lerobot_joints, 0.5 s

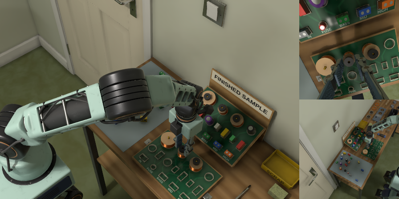R joints 57 52 43 107 -53 43 -159, 465 -192 66, 0 -1 -100, -6 -100 1, 33. Torso joints 392. Base. Camera -57 -614 1131, 42 48 -77, 74 -67 -1
{"j1.pos": 56.8, "j2.pos": 51.9, "j3.pos": 43.3, "j4.pos": 107.3, "j5.pos": -52.8, "j6.pos": 43.1, "j7.pos": -159.3, "grip.pos": 24, "t1.pos": 391.6, "forward.pos": 0.0, "left.pos": 0.0, "turn_left.pos": 0.0}

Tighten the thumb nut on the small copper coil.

{"j1.pos": 57.7, "j2.pos": 52.8, "j3.pos": 44.6, "j4.pos": 106.9, "j5.pos": -53.6, "j6.pos": 44.4, "j7.pos": -165.8, "grip.pos": 0, "t1.pos": 391.6, "forward.pos": 0.1, "left.pos": 0.0, "turn_left.pos": 0.0}
